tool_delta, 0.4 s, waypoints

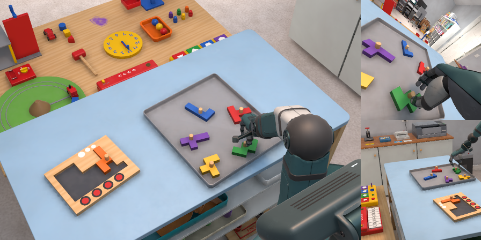R 224 1215 941, 2 100 2, -10 -2 100, 27, tips 15 26 124, 23 68 125, 6 68 125. Base. Camera 1277, 0 77 64, 100 0 0

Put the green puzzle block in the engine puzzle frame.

R500500512500500500486t500507500i500492500m500492500 B500500500
